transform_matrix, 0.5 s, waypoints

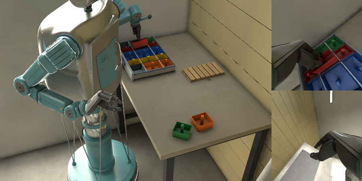R 307 -268 291, 99 1 -11, 11 0 99, 11, tips 15 28 125, 15 65 126, 6 43 74. L 45 557 108, 22 -9 -97, 64 -74 22, 1, tips 16 -37 124, 16 -60 125, 7 -45 62. Base. Camera 755 -1087 1107, -32 71 -62, 92 39 -3
right matrix: -0.007 0.108 0.994 0.307 1.000 -0.003 0.007 -0.268 0.003 0.994 -0.108 0.291; gripper: 0.011; thumb: 0.015 0.028 0.125; index: 0.015 0.065 0.126; middle: 0.006 0.043 0.074
left matrix: 0.735 0.642 0.220 0.045 0.671 -0.736 -0.095 0.557 0.101 0.217 -0.971 0.108; gripper: 0.001; thumb: 0.016 -0.037 0.124; index: 0.016 -0.060 0.125; middle: 0.007 -0.045 0.062
base: 0.000 0.000 0.000

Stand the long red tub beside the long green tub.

right matrix: -0.006 0.111 0.994 0.307 1.000 -0.001 0.007 -0.268 0.002 0.994 -0.111 0.291; index: 0.015 0.066 0.125; middle: 0.006 0.043 0.073
left matrix: 0.745 0.665 0.054 0.054 0.667 -0.745 -0.025 0.554 0.024 0.054 -0.998 0.088; gripper: 0.000; thumb: 0.017 -0.046 0.121; index: 0.018 -0.051 0.122
